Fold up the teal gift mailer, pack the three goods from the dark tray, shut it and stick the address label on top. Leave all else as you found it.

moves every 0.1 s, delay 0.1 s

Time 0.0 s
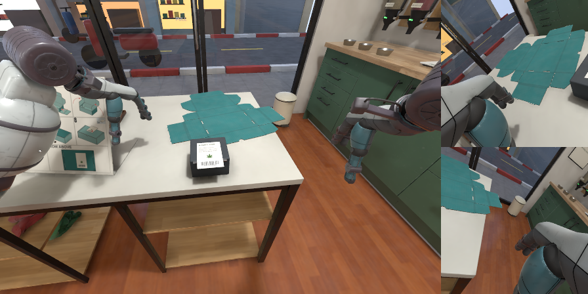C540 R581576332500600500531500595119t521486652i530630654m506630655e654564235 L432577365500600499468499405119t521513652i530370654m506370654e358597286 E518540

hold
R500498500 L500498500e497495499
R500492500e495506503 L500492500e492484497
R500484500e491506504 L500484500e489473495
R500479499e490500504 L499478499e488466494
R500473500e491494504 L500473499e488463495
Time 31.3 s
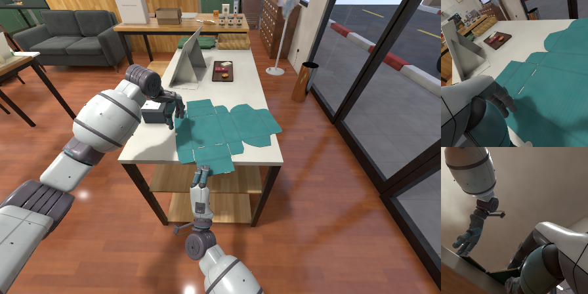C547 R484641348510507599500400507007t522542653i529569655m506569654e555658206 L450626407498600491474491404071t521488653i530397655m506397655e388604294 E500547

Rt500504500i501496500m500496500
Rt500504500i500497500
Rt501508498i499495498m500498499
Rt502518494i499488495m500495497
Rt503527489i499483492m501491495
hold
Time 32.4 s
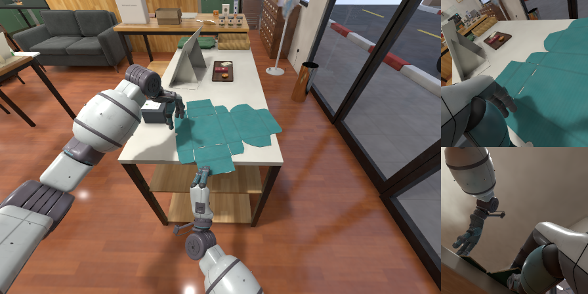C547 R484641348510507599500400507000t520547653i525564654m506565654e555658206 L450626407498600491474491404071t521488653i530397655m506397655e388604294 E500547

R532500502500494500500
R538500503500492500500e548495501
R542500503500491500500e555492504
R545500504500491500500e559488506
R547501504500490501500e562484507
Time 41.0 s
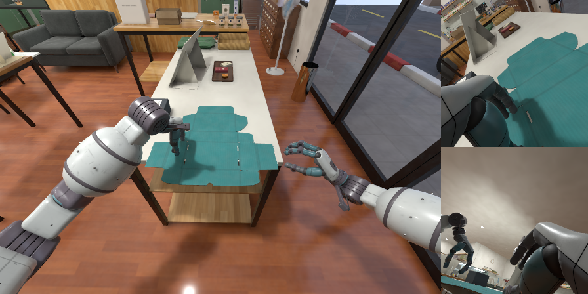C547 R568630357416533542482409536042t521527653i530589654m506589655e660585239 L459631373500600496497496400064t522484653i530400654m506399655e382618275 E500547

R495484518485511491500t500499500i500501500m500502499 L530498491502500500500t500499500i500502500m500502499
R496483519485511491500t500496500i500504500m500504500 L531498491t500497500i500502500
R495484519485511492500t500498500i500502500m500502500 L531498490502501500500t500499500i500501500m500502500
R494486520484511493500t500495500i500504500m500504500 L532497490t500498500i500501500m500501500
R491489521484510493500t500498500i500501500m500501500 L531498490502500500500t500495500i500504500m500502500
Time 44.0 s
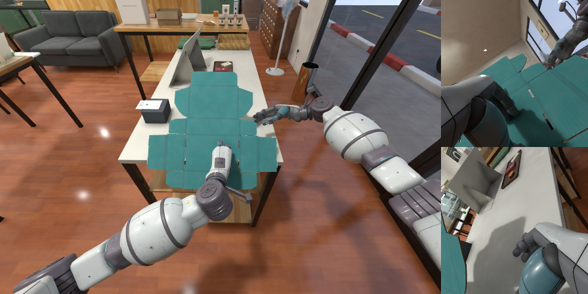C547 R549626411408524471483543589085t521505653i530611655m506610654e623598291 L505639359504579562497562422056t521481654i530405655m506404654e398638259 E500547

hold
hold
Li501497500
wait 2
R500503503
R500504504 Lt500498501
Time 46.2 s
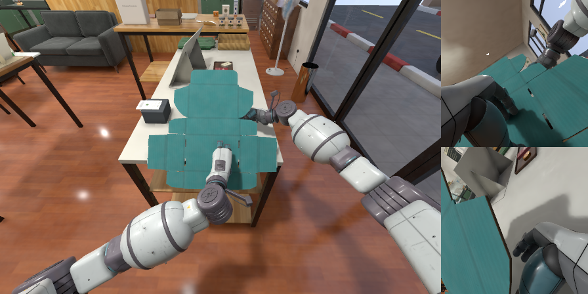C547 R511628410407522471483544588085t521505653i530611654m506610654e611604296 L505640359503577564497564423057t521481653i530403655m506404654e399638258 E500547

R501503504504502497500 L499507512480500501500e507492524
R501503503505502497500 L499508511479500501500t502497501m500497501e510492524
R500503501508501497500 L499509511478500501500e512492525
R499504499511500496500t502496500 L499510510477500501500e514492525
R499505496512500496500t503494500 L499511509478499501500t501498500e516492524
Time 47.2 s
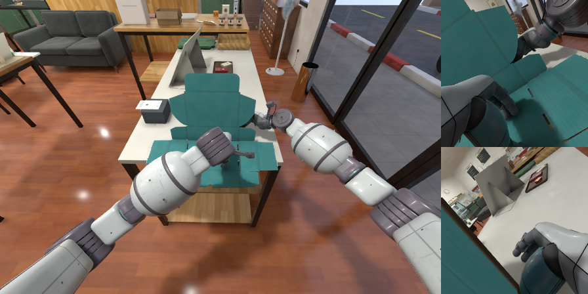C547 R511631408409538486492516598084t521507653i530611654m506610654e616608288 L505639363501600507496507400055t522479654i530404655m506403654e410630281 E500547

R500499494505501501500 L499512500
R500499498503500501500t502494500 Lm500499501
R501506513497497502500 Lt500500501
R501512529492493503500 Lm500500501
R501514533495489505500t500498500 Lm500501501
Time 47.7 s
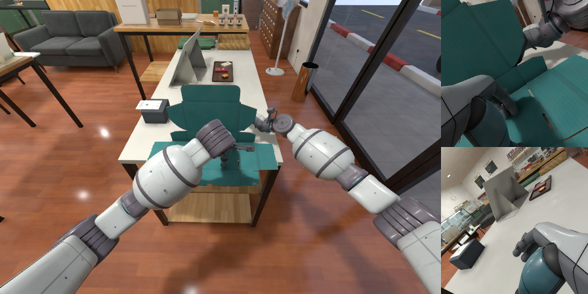C547 R511631408408538489492508599088t523502653i530611654m506610654e615610286 L505639363501600501496501400056t522479653i530403655m506401655e411630283 E500547

R501512525500488505500t499499500 L499512500t499502500m500502501
R501508513502492504500t499500500
Rt499501500
Lm500502500
Rt499502500m500501501
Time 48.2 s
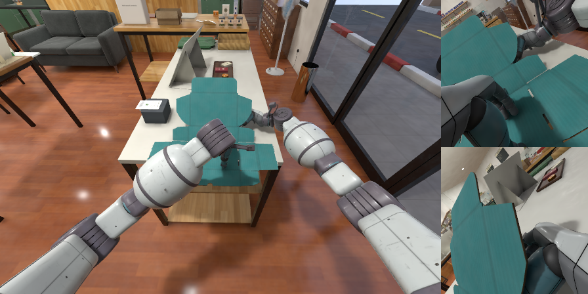C547 R511635417408531474476510597089t522502653i530611654m506610654e599611297 L505639363501600501496501400056t522479653i530404655m506402655e412629283 E500547

Li500500499m500503500
Rt499502500 Lt499502500
R499501501
R499501500 Lt499502501m500504500
Rm500500499
hold
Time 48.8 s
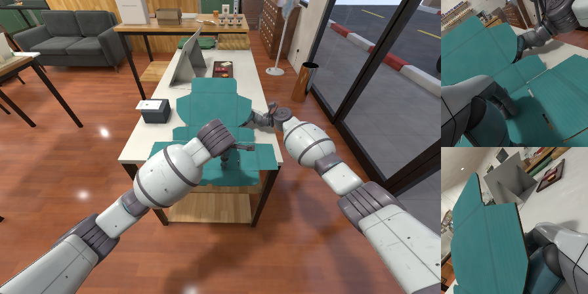C547 R511635417409531474476510597086t521504653i530611654m506611655e599611297 L505639363500600501496501400056t522480653i530404654m506402654e412629283 E500547

Rt500501500 Lt498502501
Li500499501m500505501
L499504498
L499491497t498503500
Rt501500499 L497484497502503502500t500499500i500502500m500503500
Rt501500500m499501501 L495486499506510505500t501497499m500500499e483489505
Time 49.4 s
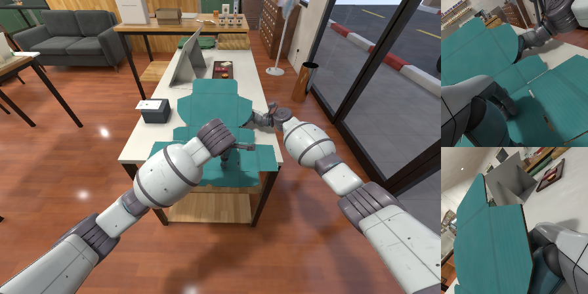C547 R511635417409531474476510597085t521505653i530611654m506611654e599611296 L505638362500600500496500400056t521481654i530403655m506405655e412629283 E500547

L492496499508515507500t501495499i500504499m500501499e474488501
L491500499509516507500t501496499m500502499e472488497
L491500500509516507500t500499500i500502500
L492500500509516508500t500497500i500503500m500502500
L492500500508516508500t500494500i500503500
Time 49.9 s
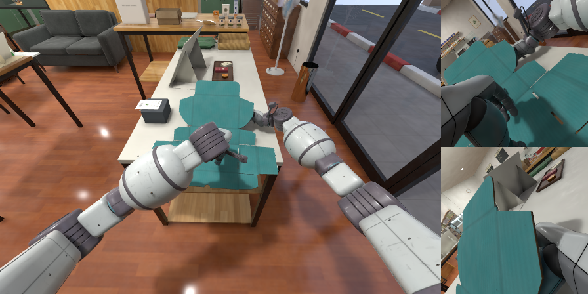C547 R511635417408531474476510597085t521505653i530611654m506611655e599611296 L501634362490598515472512405048t521477653i530407654m506408654e401623283 E500547

L493500499508516507500t500499500i500501500
L493499500509517507500t500498500i500503500m500503500
L493499500509517507500t500498500i500501500m500501500
L493499501509516507500t501490498i500506499m500502499
L493499500508516507500t499500500i500501500m500501500
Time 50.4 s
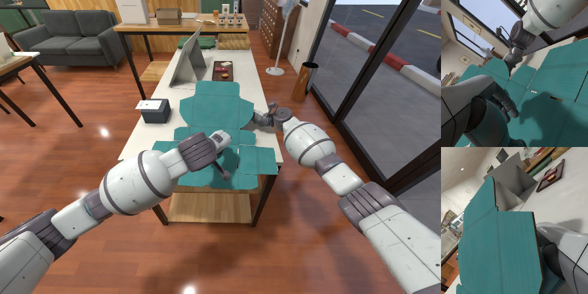C547 R511635417408531475476510597086t522505653i530611654m506611655e599611296 L497633363484592535443520420041t522473653i530411654m506411654e388617281 E500547

L494499501508516508500t500499500i500503500m500504500
L496500501509515509500t499500501i500503501e480483499
L497502502509513511500m500504500
L499503502509512512500t500497500i500504500m500504500
L500504502508511513500t500496500i500506500m500504500
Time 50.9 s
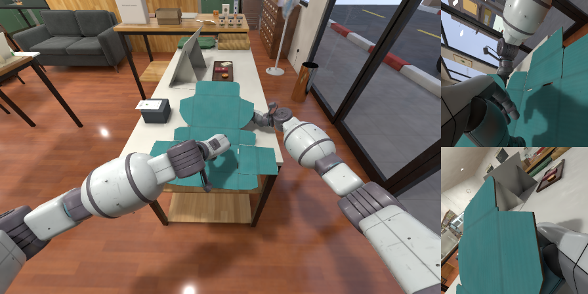C547 R511635417408531475476509597085t522505653i530611654m506611655e599611296 L494632364482582554421520442032t521468653i530416655m506415654e378609280 E500547

L501504502509511514500t500496500m500504500
L501504502509511514500t500496500i500505500m500504500
L501505501509511514500t500496500i500504500m500504500
L500504501509510514500t500496500i500505500m500504500
Rm500501499 L500505500509510514500t500496500i500503500m500504500
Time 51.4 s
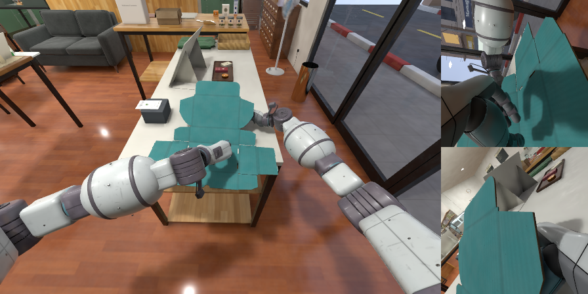C547 R511635417408531475476509597085t522505653i530611654m506611655e599611296 L494634366476568569409508460021t521464653i530423655m506421654e376605282 E500547

L500507500508510513500t500496500i500503500m500504500
L501508501506508510500t500496500m500504500
Rm499501500 L501511501504505506500t500496499i500504499m500501500e499497502
L501514500t499500500i500501500
R500499498499502499500 L500513499500501501500t500499500i500501500m499500500
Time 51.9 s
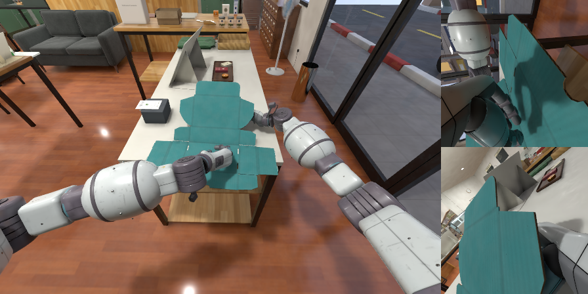C547 R511635417408531474476510597086t522505653i530611654m506611654e599611296 L494637367475551582403492476009t522457653i530428655m506427654e375603283 E500547

R500496492498505497500m499500501e521496491 L500507500t500495499i500503499m500502500
R500494487498507496500 Lt501490497i500505498m500504499
R500493486499508496500t500499500 Lt500501501i501496501m500500501
R499494485501507496500 Lm500499501
R498493485504506496500m501500500 Li502492503
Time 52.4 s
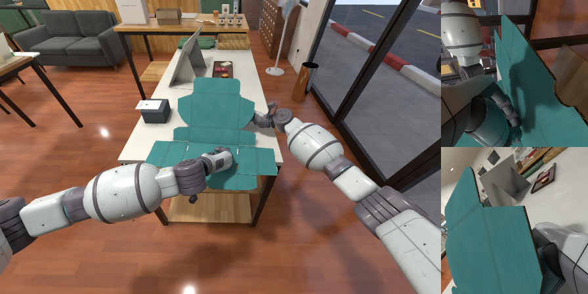C547 R511633413408535482485513598086t522505653i530611654m505611655e609610291 L495639367476550583403492477000t522451652i529433653m506429654e374603283 E500547

R498494484506505498500 Lt500502500i502492502
R499494485508503500500
R499495485509502501500 Li502492503
R500496486509501502500 Li502491503
R500497489507500502500t500497499e505508487
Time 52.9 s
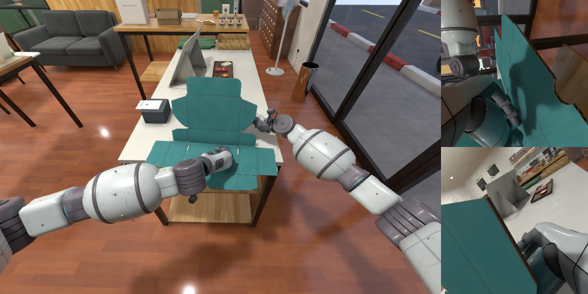C547 R511629405408539493494502600084t522507654i530611654m506611655e619610283 L494639367476550583403492477006t521456653i530431653m506428655e374603283 E500547

R500500495e502504493 Li502490503
R500501499t499495499e500502498 Li502489503
Re500502499
Rt499495500 Li501488503
Rt499495500
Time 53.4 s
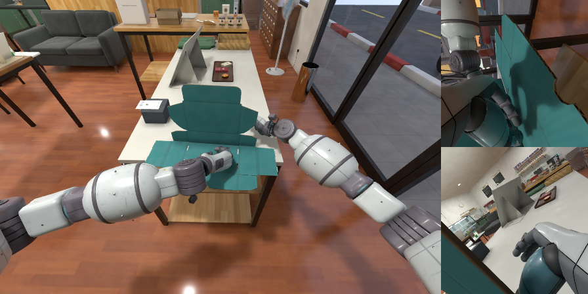C547 R510628402408538496494495600084t522507653i530611654m506611655e620612280 L494638367476550583403492477007t521456653i530431654m506428655e375603283 E500547

R501501501501500500500 Li502487503
hold
R501502497502500501500t499496499 Li502487503
R501503492503501501500 Li502486504
R501505489503502501500
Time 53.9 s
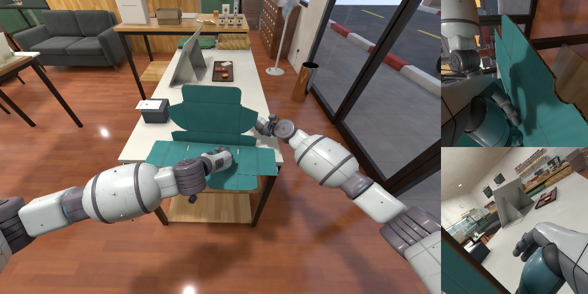C547 R510628402408538496494494600086t521505653i530611654m506611655e620613279 L494638367476550583403492477007t521456653i530430654m506428655e374603283 E500547

R502504489504502501500
R501505489504501501500t498496500 Li502485504
R501504490504501501500
R501504494
Li502484504
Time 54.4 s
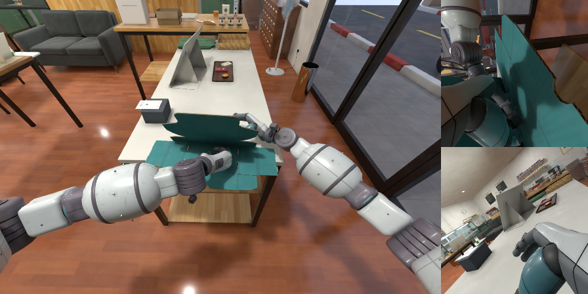C547 R511629397407537501496488599086t522505653i530611654m506611655e623616273 L494638367476550583403492477007t521456653i530429654m506428655e374603283 E500547

Rt497494499
hold
Rt497493499 Li502484503
Li502483503
hold
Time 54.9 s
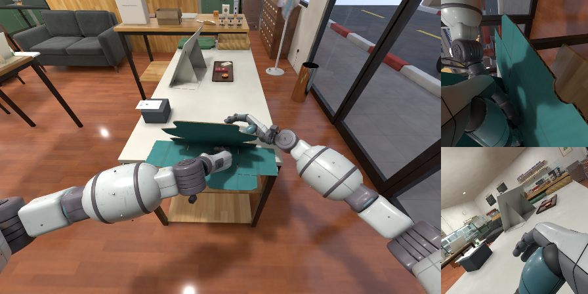C547 R511629396407536502497486599085t522506654i530611654m506611655e623616272 L494638367476550583403492477007t521456653i530429654m506428655e374603283 E500547

Rt497493499
hold
Rt497493499 Li501483504
Rt497493499
hold
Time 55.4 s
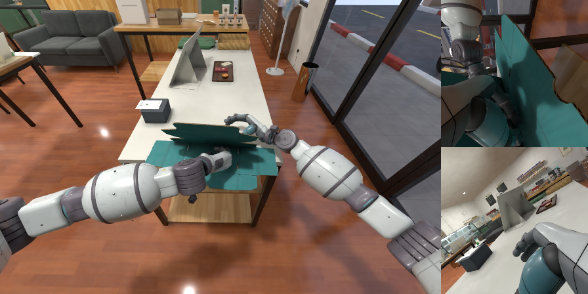C547 R511629396407536502497486599085t522506653i530611654m506611655e623616272 L494638367476550583403491477008t521456653i530429654m506428655e374603283 E500547

Rt497493499 L501507501i502483504
hold
hold
R501503502t497493498 Li503485503
R500501511497499499500
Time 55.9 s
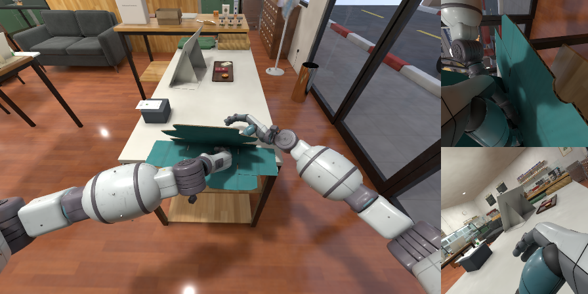C547 R511629396407536502497486599086t521505653i530611654m506611655e623616272 L494638366476550583403492477009t521456653i529426655m506428655e374603283 E500547

R499499522493497498500t497493499e493487523 Li503486503
R499500527490497498500e491482530
R500504526488498497500t499499500e491482528
R501508523488498498500t501501500e489487524 Li503487503
R502508522489497499500t501502500
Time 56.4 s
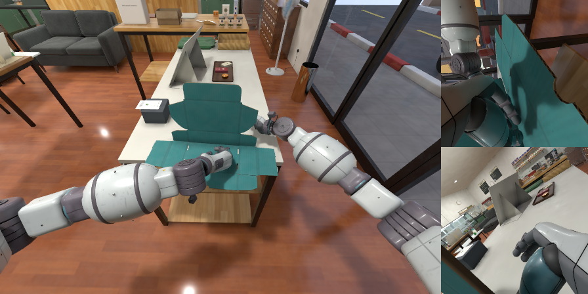C547 R511630406408539493493502600092t518499652i530611654m506611655e619611282 L494638367476550583403492477009t522456653i530427655m506428655e374603283 E500547

R501510521491495501500t502503501
R502510521494493503500t502503501 Li502487502
R501511520498492504500t502504501
R501509518501491504500 Li502488502
R500505512502494503500
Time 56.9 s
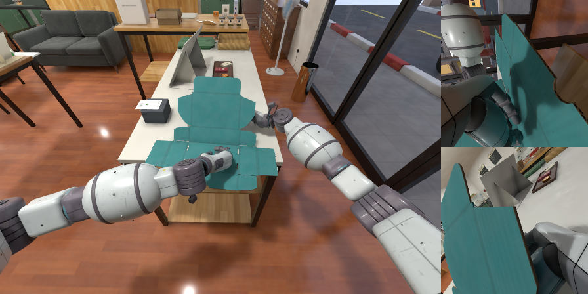C547 R511634415408533478480512597087t521504653i530611654m506611655e606610293 L494638367476550583403492477009t522456653i530427654m506428655e374603283 E500547

hold
R501502501
Li502489503
hold
hold
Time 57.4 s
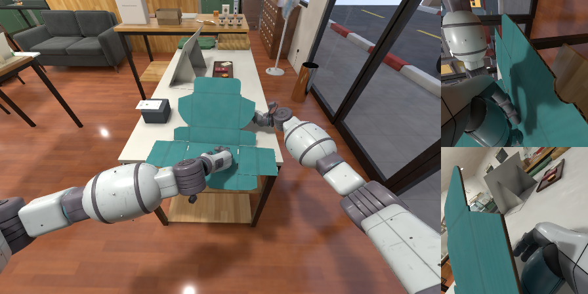C547 R511634417408531475477510597086t521505653i530611654m506611655e600610297 L494638367476550583403492477009t522456653i530427655m506428655e374603283 E500547

R503499491499505498500
R505497481498511497500 Li502490503
R507495475498513496500
R504493476500512497500e542489476
R501494481503509497500
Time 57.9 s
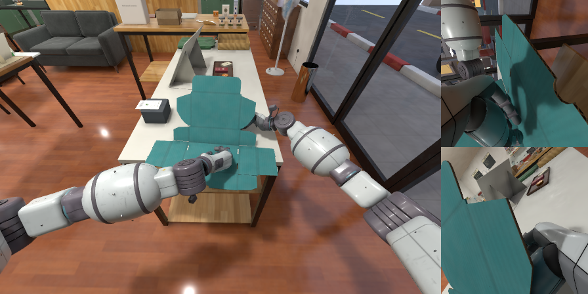C547 R513633410407535487491513599085t521506653i530611654m506611655e612611288 L494638367476550583403492477008t522456653i530427655m506428655e374603283 E500547

R498495484505506497500
R497495485506503498500
R498495485508502500500 Li502490502
R499496485509501501500t501498500
R499497487509500501500t501498499
